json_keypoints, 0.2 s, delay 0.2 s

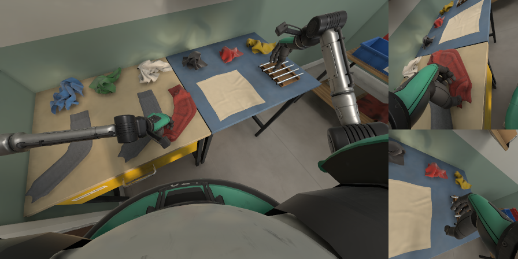R 581 -437 948, 0 0 -100, 97 -25 0, 44, tips 16 17 124, 21 76 125, 4 76 125, -13 76 122, -28 78 109. L 362 72 825, 0 0 -100, -84 55 0, 43, tips 15 -18 124, 21 -76 125, 4 -76 125, -13 -76 122, -28 -78 109. Base. Head -8 57. Camera 103 -9 1320, 46 -7 -88, -13 -99 1
{"right": {"points": [580.6, -437.0, 1068.2, 549.9, -428.7, 948.1, 612.3, -444.6, 948.3], "thumb": [15.5, 16.7, 124.1], "index": [20.8, 76.3, 125.1], "middle": [3.9, 76.0, 125.2], "ring": [-12.6, 76.5, 121.8], "little": [-28.0, 78.1, 109.3]}, "left": {"points": [362.6, 71.8, 944.7, 336.0, 89.0, 824.7, 388.5, 54.5, 824.6], "thumb": [14.7, -18.1, 124.4], "index": [21.1, -76.0, 125.2], "middle": [4.2, -75.7, 125.1], "ring": [-12.6, -75.9, 121.9], "little": [-27.6, -77.9, 108.9]}, "base": [0.0, 0.0, 0.000], "head": [-0.132, 1.001]}

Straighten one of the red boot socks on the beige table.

{"right": {"points": [580.7, -437.0, 1068.2, 550.2, -428.7, 948.1, 612.2, -444.5, 948.3], "thumb": [15.4, 17.0, 124.1], "index": [20.7, 75.6, 125.1], "middle": [3.9, 76.1, 125.2], "ring": [-12.6, 76.6, 121.8], "little": [-27.9, 77.5, 109.3]}, "left": {"points": [363.9, 71.7, 925.1, 340.0, 90.4, 805.0, 386.7, 51.0, 805.1], "thumb": [14.9, -18.4, 124.4], "index": [21.1, -75.5, 125.2], "middle": [4.2, -75.0, 125.0], "ring": [-12.6, -75.3, 121.9], "little": [-27.6, -78.1, 108.9]}, "base": [-0.1, 0.0, 0.000]}
